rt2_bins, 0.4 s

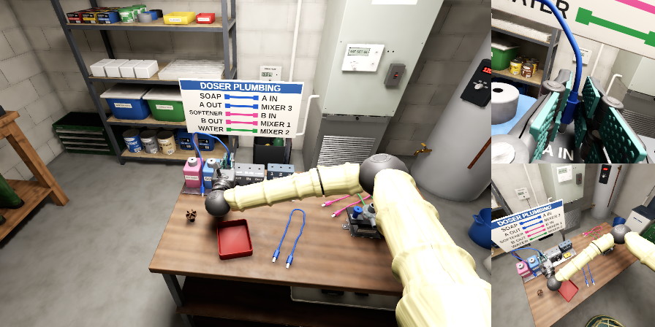R 884 -78 142, 96 -26 -1, -26 -96 0, 15. Camera 135 -15 733, 76 -13 -63, -17 -98 0

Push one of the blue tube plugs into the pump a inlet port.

0 131 126 124 128 128 128 255
